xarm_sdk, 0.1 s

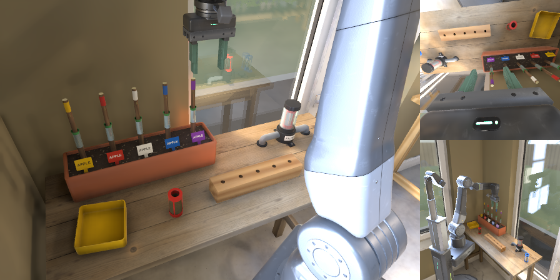R 509 -155 377, 0 0 -100, 40 92 0, 60. Base. Camera 64 338 684, 51 -59 -63, -73 -68 4
arm.set_servo_cartesian([509.2, -155.0, 376.7, 180.0, -0.1, 156.5])
arm.set_gripper_position(466)
base.move(0.0, 0.0, 0.0)

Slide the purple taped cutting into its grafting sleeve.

finish()
